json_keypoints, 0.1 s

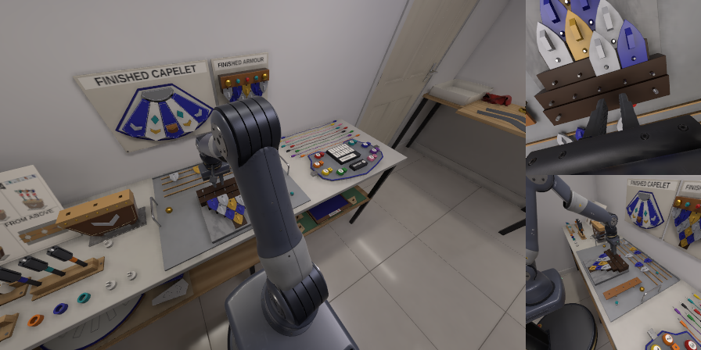R 550 43 100, 11 0 -99, 2 100 0, 21. Base. Camera 12 115 675, 61 -33 -72, -48 -88 0
{"arm": {"points": [536.6, 42.8, 219.2, 549.8, 22.4, 99.9, 550.5, 63.7, 100.0]}, "base": [0.0, 0.0, 0.000]}

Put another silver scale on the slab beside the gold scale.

{"arm": {"points": [592.3, 39.8, 212.1, 600.0, 20.2, 92.2, 600.3, 61.5, 92.5]}, "base": [-0.2, -0.1, 0.000]}
